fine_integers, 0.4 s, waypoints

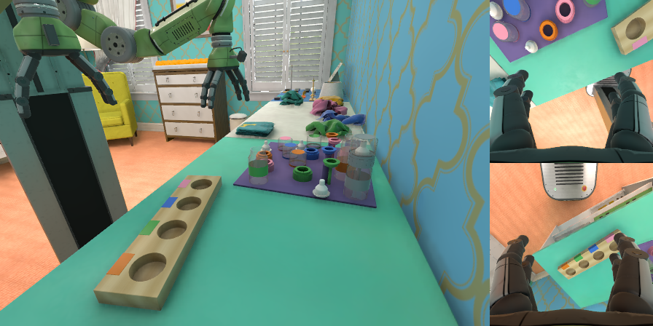R 317 10 259, 0 0 -100, 0 100 0, 126, tips 18 -74 147, 18 74 147, -18 74 147, -18 -74 147. L 337 406 212, 0 0 -100, 0 -100 0, 126, tips 18 74 147, 18 -74 147, -18 -74 147, -18 74 147. Base. Camera 913 -72 322, -66 63 -40, 70 71 -5
31697,1005,25856,0,-31406,-5,12610,1842,-7382,14668,1842,7363,14674,-1842,7363,14674,-1842,-7363,14674,33732,40636,21154,-31387,13,19,12610,1840,7400,14657,1842,-7408,14653,-1842,-7408,14653,-1842,7407,14654,0,0,0

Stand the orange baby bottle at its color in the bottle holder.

31712,1158,25846,0,-31404,16,12610,1842,-7381,14669,1842,7362,14674,-1842,7362,14674,-1842,-7362,14675,33749,40794,21060,-31398,13,16,12610,1840,7400,14657,1842,-7408,14653,-1842,-7408,14653,-1842,7407,14654,-871,7449,-2244
